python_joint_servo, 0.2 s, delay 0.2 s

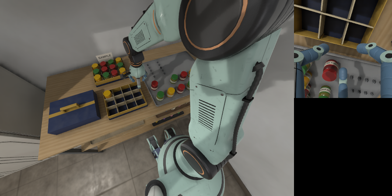R joints -11 13 108 -2 49 28, 420 83 928, -1 0 -100, 96 -27 -1, 58, tips 0 -37 146, 32 19 146, -32 19 147. Torso joints 203. Base. Camera 36 185 1433, 44 -19 -88, -39 -92 0
arm.servo_j([-0.190, 0.220, 1.889, -0.040, 0.861, 0.486])
arm.gripper.move(0.058)
arm.move_thumb(0.000, -0.037, 0.146)
arm.move_index(0.032, 0.019, 0.146)
arm.move_middle(-0.032, 0.019, 0.147)
torso.move(0.203)
base.move(0.000, 0.000, 0.000)

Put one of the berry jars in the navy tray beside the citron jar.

arm.servo_j([0.015, 0.178, 1.959, -0.003, 0.831, 0.261])
arm.gripper.move(0.059)
arm.move_index(0.033, 0.019, 0.146)
